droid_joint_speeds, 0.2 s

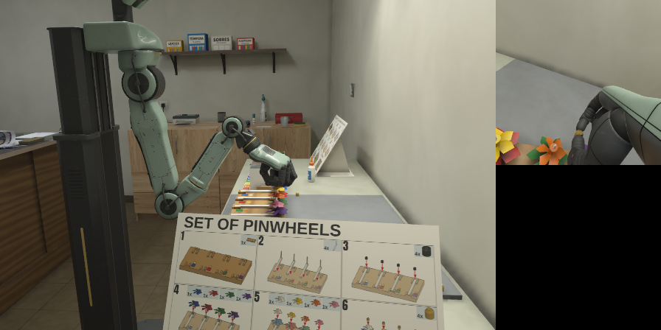R joints 0 3 142 -6 -104 22, 519 7 125, 14 15 -98, 92 -38 7, 1, tips 22 41 128, 24 68 130, 8 54 76, -13 51 67. Torso joints 566. Base. Camera 476 -1281 498, -5 97 -22, 100 5 -2

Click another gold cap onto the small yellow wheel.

[-0.78, 0.04, -0.04, -0.54, -0.07, 0.46, 1.00, 0.000, 0.000, 0.000, 0.000, 0.000, 0.000, 0.000, 0.000, 0.000, 0.000, 0.000, 0.000, 0.000, 0.000, 0.000, 0.00]
